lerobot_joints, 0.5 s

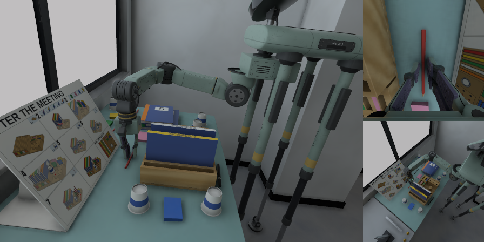R joints 14 97 -90 95 -78 90 -9, 649 299 801, -9 0 -100, 100 0 -9, 18. Torso joints 586. Base. Camera 460 983 1269, 1 -91 -41, -99 -6 10
{"j1.pos": 13.9, "j2.pos": 96.8, "j3.pos": -90.1, "j4.pos": 95.3, "j5.pos": -78.5, "j6.pos": 90.1, "j7.pos": -8.8, "grip.pos": 15, "t1.pos": 585.7, "forward.pos": 0.0, "left.pos": 0.0, "turn_left.pos": 0.0}

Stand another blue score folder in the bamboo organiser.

{"j1.pos": 20.1, "j2.pos": 99.6, "j3.pos": -86.9, "j4.pos": 101.6, "j5.pos": -77.3, "j6.pos": 90.6, "j7.pos": 7.4, "grip.pos": 0, "t1.pos": 586.2, "forward.pos": -0.1, "left.pos": 0.1, "turn_left.pos": 0.0}
